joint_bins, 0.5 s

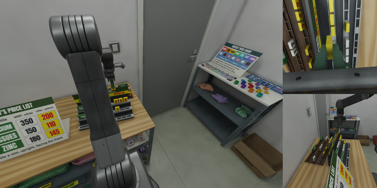R joints 5 34 77 0 69 -88, 572 -109 251, 0 0 -100, -99 12 0, 11. Torso joints 540. Base. Camera -92 -35 733, 68 -31 -66, -41 -91 0

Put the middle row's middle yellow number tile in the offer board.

142 137 183 128 63 115 0 128 128 128 128
